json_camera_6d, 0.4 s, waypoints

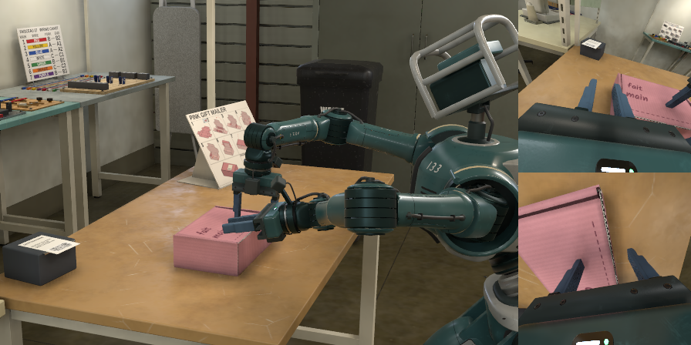R -11 117 1820, -6 97 25, 95 13 -30, 79. L -60 115 1622, -94 14 32, 28 -26 92, 29. Base. Camera 660, 1 -97 -25
{"right": {"position": [-0.011, 0.117, 1.820], "rotation": [0.319, -0.220, 0.922, 0.946, 0.135, -0.295], "gripper": 0.079}, "left": {"position": [-0.060, 0.115, 1.622], "rotation": [-0.214, -0.956, -0.200, 0.282, -0.256, 0.924], "gripper": 0.029}, "base": [0.000, 0.000, 0.000]}

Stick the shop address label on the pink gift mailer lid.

{"right": {"position": [-0.009, 0.071, 1.808], "rotation": [0.316, -0.221, 0.923, 0.948, 0.099, -0.301], "gripper": 0.079}, "left": {"position": [-0.101, 0.121, 1.605], "rotation": [-0.093, -0.984, 0.153, 0.327, 0.115, 0.938], "gripper": 0.036}, "base": [0.000, 0.000, 0.000]}
